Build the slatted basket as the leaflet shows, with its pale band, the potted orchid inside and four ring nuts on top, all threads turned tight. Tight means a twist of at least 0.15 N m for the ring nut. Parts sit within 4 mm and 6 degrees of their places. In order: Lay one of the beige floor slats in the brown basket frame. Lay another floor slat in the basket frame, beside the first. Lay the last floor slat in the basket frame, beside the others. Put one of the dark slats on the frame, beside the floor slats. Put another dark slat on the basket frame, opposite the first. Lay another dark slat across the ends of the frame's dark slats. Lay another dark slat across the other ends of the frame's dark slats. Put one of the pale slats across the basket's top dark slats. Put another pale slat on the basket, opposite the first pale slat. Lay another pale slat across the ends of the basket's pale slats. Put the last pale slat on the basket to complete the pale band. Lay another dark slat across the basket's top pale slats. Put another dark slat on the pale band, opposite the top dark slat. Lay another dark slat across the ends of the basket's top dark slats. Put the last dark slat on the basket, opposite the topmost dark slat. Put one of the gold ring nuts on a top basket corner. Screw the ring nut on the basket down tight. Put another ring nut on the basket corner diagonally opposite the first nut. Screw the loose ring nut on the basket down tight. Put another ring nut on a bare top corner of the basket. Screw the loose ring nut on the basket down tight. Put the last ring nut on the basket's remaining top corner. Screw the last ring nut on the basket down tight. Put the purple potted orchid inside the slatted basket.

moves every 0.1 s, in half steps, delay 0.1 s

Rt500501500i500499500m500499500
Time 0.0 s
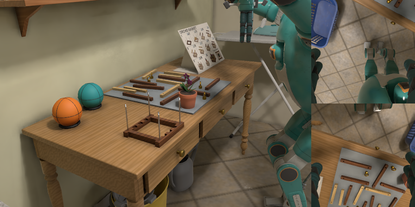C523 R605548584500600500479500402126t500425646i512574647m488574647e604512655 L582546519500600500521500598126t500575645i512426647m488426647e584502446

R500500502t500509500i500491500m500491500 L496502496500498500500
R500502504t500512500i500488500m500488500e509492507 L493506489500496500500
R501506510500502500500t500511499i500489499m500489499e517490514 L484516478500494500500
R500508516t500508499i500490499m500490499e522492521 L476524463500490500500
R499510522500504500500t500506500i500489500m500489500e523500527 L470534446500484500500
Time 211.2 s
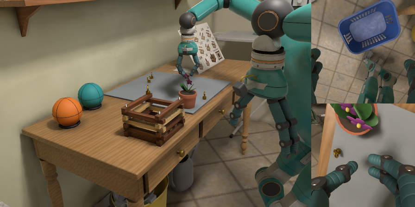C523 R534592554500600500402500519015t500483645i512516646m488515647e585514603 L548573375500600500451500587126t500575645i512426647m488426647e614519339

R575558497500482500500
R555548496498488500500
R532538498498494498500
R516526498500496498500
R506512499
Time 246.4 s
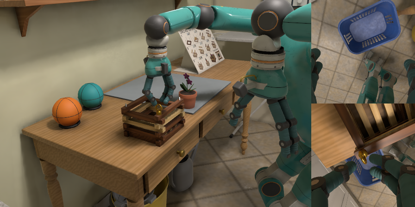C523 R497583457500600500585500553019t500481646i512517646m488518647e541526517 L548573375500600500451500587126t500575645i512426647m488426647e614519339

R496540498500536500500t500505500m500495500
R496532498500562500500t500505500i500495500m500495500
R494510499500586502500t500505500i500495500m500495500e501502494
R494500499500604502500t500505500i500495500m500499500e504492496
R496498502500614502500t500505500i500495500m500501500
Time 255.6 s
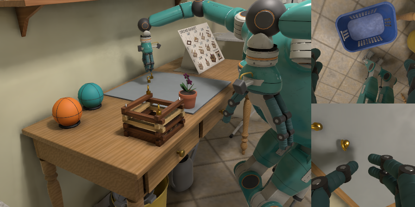C523 R483599616500600500539500408015t500484646i512516647m488516647e555525618 L547573380500600500438500579126t500575645i512426647m488426647e618519355

R502526536502478500500
R502522518502490500500
R499512506
R500504502
hold
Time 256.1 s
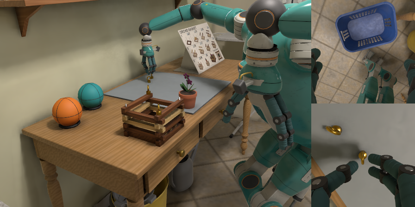C523 R483607627500600500559500419015t500484646i512516647m488516647e554527617 L547573380500600500438500579126t500575645i512426647m488426647e618519355

hold
R500510498500498500500
R498520498
R498530500
R500532500
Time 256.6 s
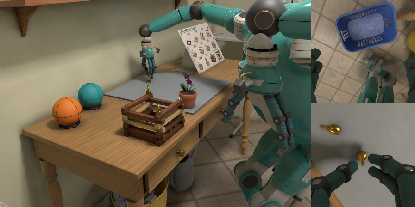C523 R483610627500600500560500420015t500484646i512516647m488516647e553528617 L547573380500600500438500579126t500575645i512426647m488426647e618519355

R500526500
R500518500500498502500t500505500i500495500m500495500
R500512500t500506500m500494500
R500506500500500500500t500506500i500494500m500494500
R500502500t500506500i500494500m500494500
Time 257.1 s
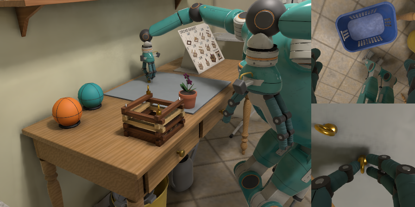C523 R483615627500600500560500420006t500488646i512512647m488511647e552530617 L547573380500600500438500579126t500575645i512426647m488426647e618519355

Rt500506500i500494500m500494500
Rt500501499i500497499m500497499
Rt500509495i500494496m500493496
Rt500517490i500488493m500488493
Rt500522487i500483492m500484492
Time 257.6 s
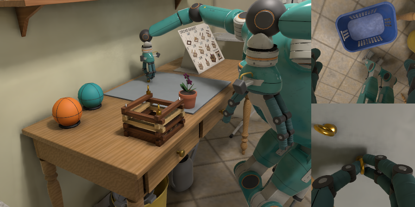C523 R483615627500600500560500420000t500492645i512507646m488506646e552531617 L547573380500600500438500579126t500575645i512426647m488426647e618519355

Ri500484492
R500490500t500519489m500484492
R500478498i500484492
R497460490500498500500
R495446473500492500500
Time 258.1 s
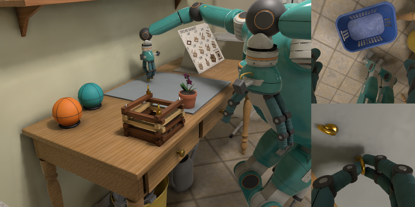C523 R483612627500600500560500420000t500494644i512507646m488506646e553530617 L547573380500600500438500579126t500575645i512426647m488426647e618519355

R491448439500484500500
R489458406498476500500e497474492
R487466382498468500500
R485470369500466500500
R485472367500464498500
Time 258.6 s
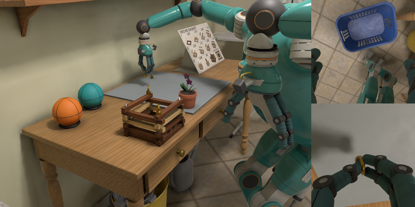C523 R480600605499600500576500434000t500494644i512507646m488506646e553524616 L547573380500600500438500579126t500575645i512426647m488426647e618519355

R483472367498464498500
R485474367498464500500e454492462
R485474367498464500500e449488454
R485474367500466500500e444490445
R485474365500466500500e443494439
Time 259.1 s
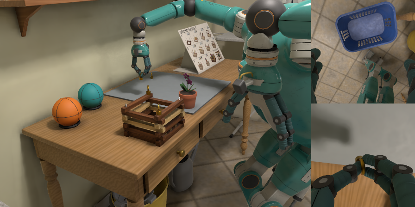C523 R477593572500600500592500460000t500494644i512507646m488506646e541522607 L547573380500600500438500579126t500575645i512426647m488426647e618519355

R485476367498464500500e445494433
R485474367498464500500e444492423
R487476366500464500500e445494415
R487476366500466500500e450496408
R487480366498466500500e455500402
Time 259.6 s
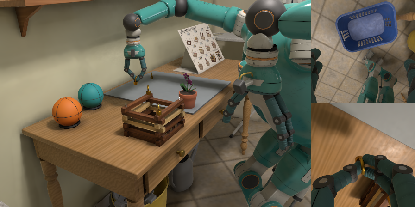C523 R473586532500600500600500496000t500494644i512507646m488506646e526520588 L547573380500600500438500579126t500575645i512426647m488426647e618519355

R487482366498464500500e462502397
R489484366500464502500e468502390
R493488366500466502500e475502382
R495490371500468500500
R496494381500470500500
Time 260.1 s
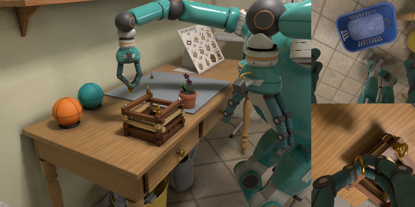C523 R470582496500600500596500528000t500494644i512507646m488506646e516520558 L547573380500600500438500579126t500575645i512426647m488426647e618519355

R497502401500474502500
R497506423500480502500
R497510453498488502500t500518490m500483491
R499512476498494502500
R499508492
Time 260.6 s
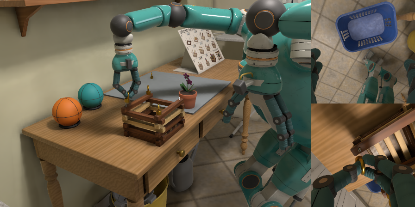C523 R469583475500600500589500545000t500494644i512507646m488506646e516525534 L547573380500600500439500579126t500575645i512426647m488426647e618519355

hold
hold
R500500500502500498500
R498502504504500496500
R495502506507500493500
R493502509507500491500
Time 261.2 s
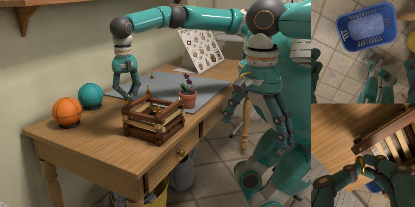C523 R469584475501600501589498546000t500494644i512507646m488506646e516526532 L547573380500600500438500579126t500575645i512426647m488426647e618519355

R493502509507500489500
R491500509509500489500
R489500507509500491500
R493500507509500493500
R499502506507500495500
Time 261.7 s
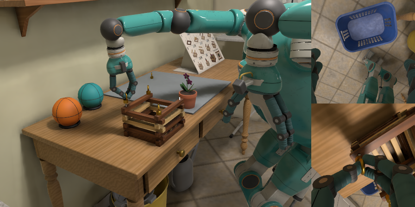C523 R467584477511599508588487545000t500494644i512507646m488506646e519530518 L547573380500600500438500579126t500575645i512426647m488426647e618519355

R500506502
R500512502
R500514502
R498512500
R500498500
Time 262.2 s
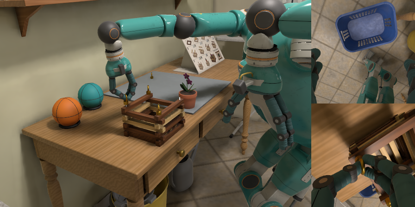C523 R467586478514599511588483545000t500494644i512507646m488506646e522533512 L547573380500600500439500579126t500575645i512426647m488426647e618519355

hold
hold
hold
hold
hold
R500490500
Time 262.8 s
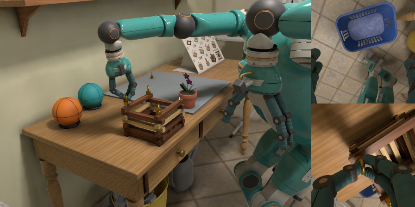C523 R467586478514599511588483545000t500494644i512507646m488506646e522533512 L547573380500600500438500579126t500575645i512426647m488426647e618519355

R500482498
R499486494498500504500
R505496493493500507500t500517491i500483492m500482490
R509500493489500511500
R513500489486500515500
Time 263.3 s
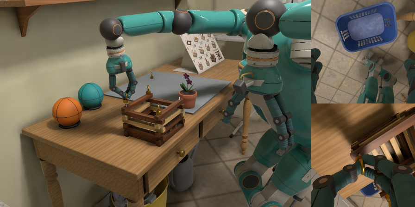C523 R467584477509599508588488545000t500494644i512506646m488506646e520530518 L547573380500600500438500579126t500575645i512426647m488426647e618519355

R512500487488500513500
R509500491491500509500
R505500494495500506500
R500500498498500502500
hold
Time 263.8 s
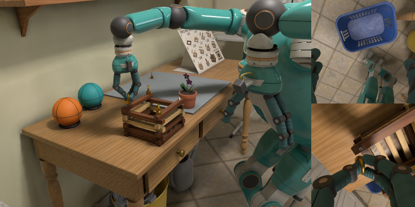C523 R469584474500600500589500546000t500494644i512506646m488506646e516526533 L547573380500600500438500579126t500575645i512426647m488426647e618519355

hold
hold
R498500504502500496500
R495500507507500493500
R493502509509500491500
R493502509509500491500
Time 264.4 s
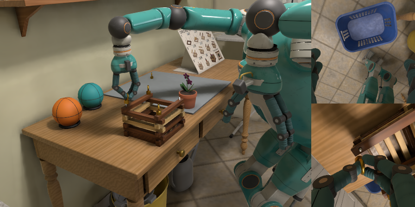C523 R469584475503600502589496546000t500494644i512506646m488506646e516527530 L547573380500600500438500579126t500575645i512426647m488426647e618519355

R493500509507500491500
R493500509507500491500
R493500507509500491500
R497504506507500493500
R502508502
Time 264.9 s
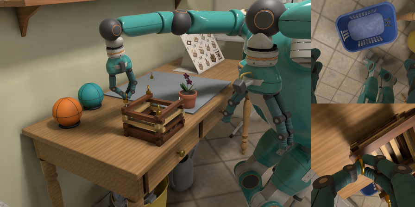C523 R467584478512599509588485545000t500494644i512506646m488506646e520531516 L547573381500600500439500579126t500575645i512426647m488426647e618519355

R500512502
R498512502
R498512500
R500500500
hold
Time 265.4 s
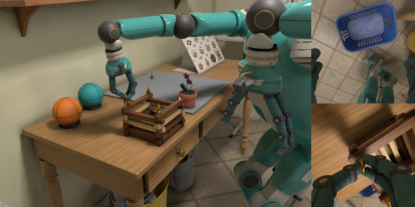C523 R467586478514599510588483545000t500494644i512506646m488506646e522533512 L547573380500600500438500579126t500575645i512426647m488426647e618519355

hold
hold
hold
hold
R498492500
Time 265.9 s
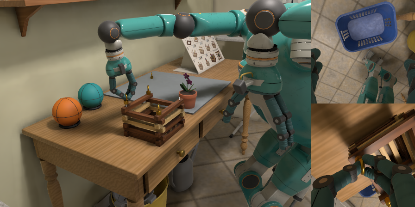C523 R467586478514598511588483545000t500494644i512506646m488506646e521533513 L547573380500600500438500579126t500575645i512426647m488426647e618519355

R498486498500500502500
R501490494498500504500
R505496494493500507500
R509500491488500513500
R512500487486500515500
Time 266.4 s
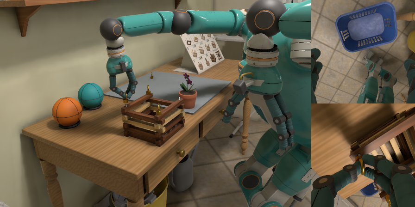C523 R467584477509599508588488545000t500494644i512506646m488506646e519530519 L547573380500600500438500579126t500575645i512426647m488426647e618519355

R512500487488500513500
R509498489491500509500
hold
R500500498
R500500500498500500500
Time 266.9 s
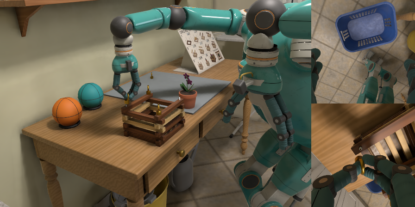C523 R469584475500600500589500546000t500494644i512506646m488506646e516527533 L547573380500600500438500579126t500575645i512426647m488426647e618519355

hold
hold
R500502500
R498502504504500496500
R493502507507500493500
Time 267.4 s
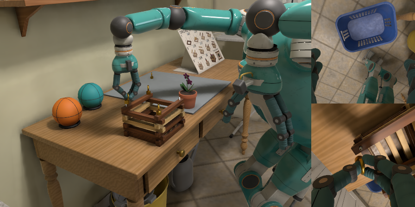C523 R469584475501600500589500546000t500494644i512506646m488506646e515527533 L547573380500600500438500579126t500575645i512426647m488426647e618519355

R493500507509500491500
R493500507509500491500
R493500509509500491500
R491502509509500491500
R491500507509500491500
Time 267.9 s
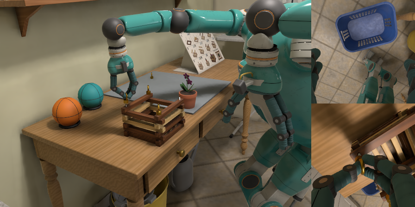C523 R467584477510599507588488545000t500494644i512506646m488506646e518529523 L547573380500600500438500579126t500575645i512426647m488426647e618519355

R497502506507500493500
R502506504t500517491i500483490
R500510504
R500512502
R500512500
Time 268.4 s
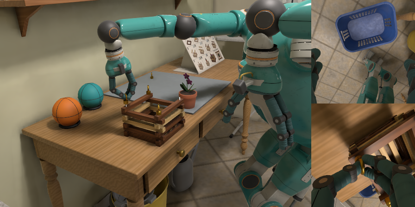C523 R467586478514598511588483545000t500494644i512506645m488506646e523533511 L547573380500600500439500579126t500575645i512426647m488426647e618519355

R500500500
hold
hold
hold
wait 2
R498492500
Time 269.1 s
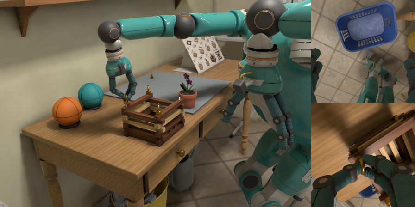C523 R467586478514598511588483545000t500494644i512506645m488506646e522533512 L547573380500600500438500579126t500575645i512426647m488426647e618519355

R498486498
R501488494498500504500
R505496493493500507500
R509500493488500513500
R514500487486500515500
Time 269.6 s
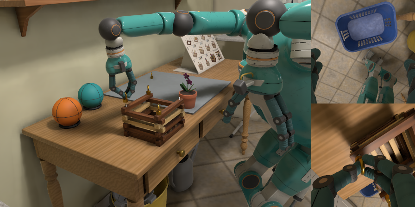C523 R467584477512599510588485545000t500494644i512506645m488506646e519530518 L547573380500600500438500579126t500575645i512426647m488426647e618519355

R512500485488500513500
R509500489491500509500
R505500494493498505500
hold
hold
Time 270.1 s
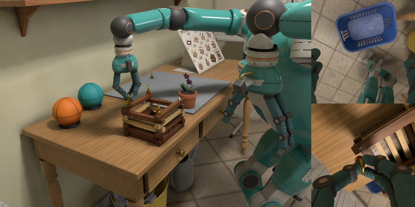C523 R469584474500600500589500546000t500494644i512506645m488506646e515528533 L547573380500600500438500579126t500575645i512426647m488426647e618519355

hold
R500500500500500498500
R498502504502500496500
R495502507507500493500
R493502509509500491500
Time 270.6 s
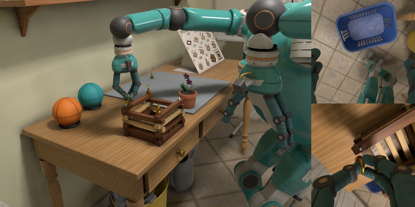C523 R469584475501600501589499546000t500494644i512506645m488506646e515528532 L547573380500600500438500579126t500575645i512426647m488426647e618519355

R493500507507500491500
R493500509507500491500
R493500509509500491500
R493500509509500491500
R497502506507500493500
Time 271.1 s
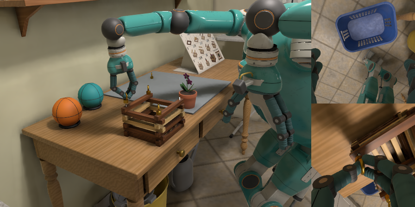C523 R467584477510599508588487546000t500494644i512506645m488506646e518530521 L547573380500600500438500579126t500575645i512426647m488426647e618519355

R500508502
R500510500
R498512502
R498512500
R500512500
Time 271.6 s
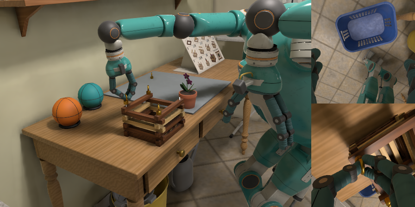C523 R467586478514599510587483545000t500494644i512506645m488506646e521533513 L547573380500600500439500579126t500575645i512426647m488426647e618519355

R500508500
hold
hold
R502502500500548502500
R500502498498594504500
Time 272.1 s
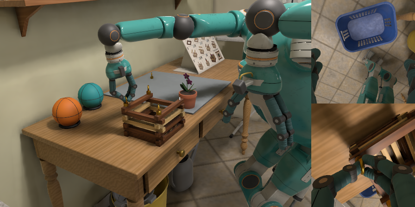C523 R467588478514599510587483545000t500494644i512506645m488506646e521534513 L547573380500600500438500579126t500575645i512426647m488426647e618519355

R500502498497612506500t500516492i500484492m500482490e475492564
R500502498499616506500
R500502498499616506500
R500504498500614504500e485488561
R498504498502614504500
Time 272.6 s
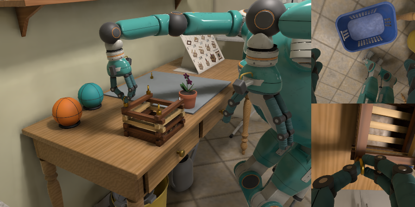C523 R467588478513599496587486453000t500494644i512506645m488506645e516532529 L547573380500600500438500579126t500575645i512426647m488426647e618519355

R498504498502616504500
R498504498502618504500e494488536
R496504500504620502500
R496504500504620502500e501480512
R496502500504620502500
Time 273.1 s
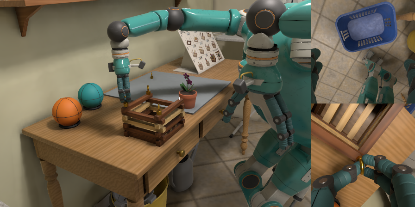C523 R466588477502599489499489401000t500494644i512506645m488506645e514529540 L547573381500600500438500579126t500575645i512426647m488426647e618519355

R496502502504620500500e504480496
R496502502504620500500
R496502504504622498500e506484481
R496502504502622498500
R495502506502620498500
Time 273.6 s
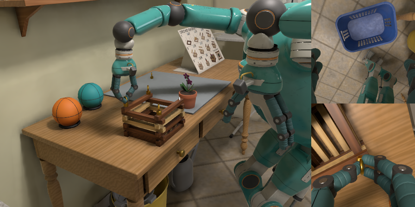C523 R466588477494600495410492457000t500494644i512506645m488506645e515524539 L547573380500600500438500579126t500575645i512426647m488426647e618519355

R497502506500620498500e505492478
R497502506500622498500
R500502504498622498500
R502502504498620498500e504496482
R502502504496620498500
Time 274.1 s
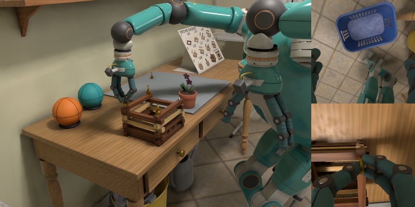C523 R466588478495600502422495563000t500494644i512506645m488506645e516522534 L547573380500600500438500579126t500575645i512426647m488426647e618519355

R504502502496622498500
R504502502496620500500t500516492i500485492e503492492
R504502502496596500500t500508496i500493497m500491496
R504502500496562500500t500501499i500501500m500501500
R502502500498538500500t500499499i500502500m500502500
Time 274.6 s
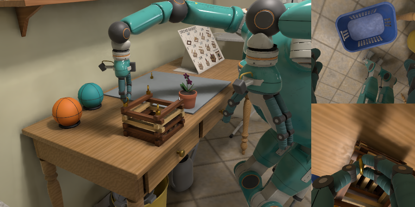C523 R466588479499600502516498599000t500492645i512506645m488506645e517520532 L547573380500600500438500579126t500575645i512426647m488426647e618519355

R502502500498530500500t500499499i500503500m500503500
R502500500498530500500t500498500i500504501m500503500
R502500500498530500500t500492500i500509501m500509500
R502500500500528500500t500490501i500509501e510476487
R502500500500528500500m500506501e520452468
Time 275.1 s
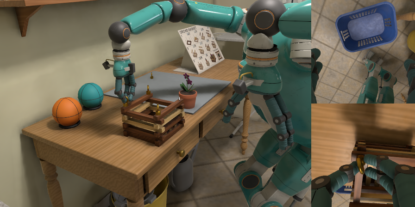C523 R467588479501600500546499589006t500488645i512511646m488511646e517520532 L547573380500600500439500579126t500575645i512426647m488426647e618519355

R498496500500522502500t500497501m500503501e522454466 Le500496502
hold
R498500500500496500500i500501500
R498496500500482500500
R500486500500458500500
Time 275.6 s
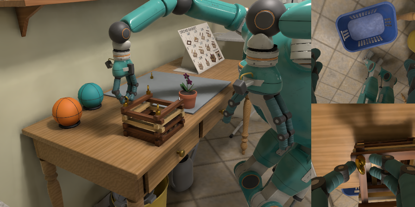C523 R467588479500600500558500581019t500481646i512517646m488517647e520512527 L547573380500600500439500579126t500575645i512426647m488426647e618518355

R500470500500430498500
R498468502500404498500
R496482502500390498500
R494494499500382498500e496510502
R494498497500380498500
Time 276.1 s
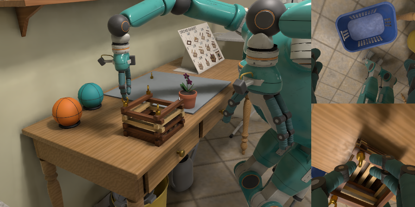C523 R466583479500600500492500600020t500481646i512518646m488517647e519513530 L547573380500600500438500579126t500575645i512426647m488426647e618518355

R498500496500380498500
R498500496500380498500
R498500496500380498500e498512502
R500502496502378498500
R502500496502378500500
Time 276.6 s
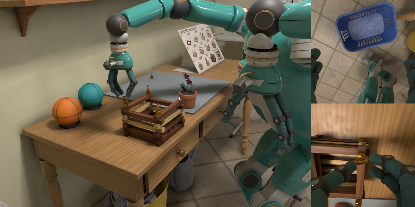C523 R465582478500600500407500536020t500481646i512518646m488517647e518517530 L547573380500600500438500579126t500575645i512426647m488426647e618518355

R504500496500380498500e497506506
R504500498500380498500
R504500498500380498500
R504502500500380498500e495506506
R504500500500380498500
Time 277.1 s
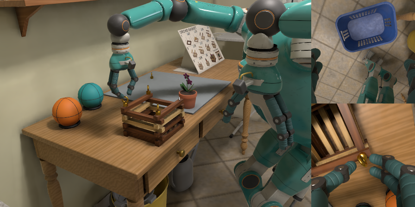C523 R466582477500600500427500432020t500481646i512518646m488517647e517519532 L547573380500600500438500579126t500575645i512426647m488426647e618518355

R504498500502380498500
R504500504502380498500e497506508
R502502504500378498500
R499500506500380498500
R500500504500380498500e497506506
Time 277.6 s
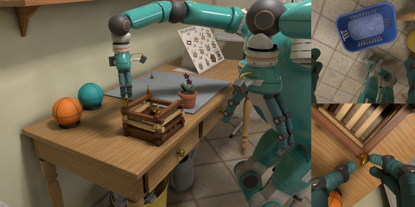C523 R467582478500600500530500405020t500481646i512518646m488517647e516521534 L547573380500600500438500579126t500575645i512426647m488426647e618518355

R498500504500380498500
R498500504502380498500
R496500504502380498500e500506498
R494500501500378498500
R494500499500380498500
